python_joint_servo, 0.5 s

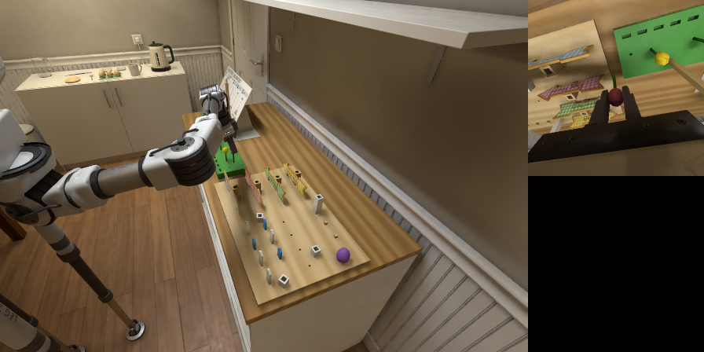R joints 22 103 -88 98 88 -86 77, 757 243 974, 26 0 -97, 0 100 0, 23. Torso joints 621. Base. Camera 561 -578 1498, 29 73 -62, 93 -37 1
arm.servo_j([0.382, 1.792, -1.540, 1.705, 1.538, -1.506, 1.340])
arm.gripper.move(0.023)
torso.move(0.621)
base.move(0.000, 0.000, 0.000)

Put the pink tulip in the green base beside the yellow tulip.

arm.servo_j([0.259, 1.758, -1.603, 1.663, 1.493, -1.472, 1.419])
arm.gripper.move(0.020)
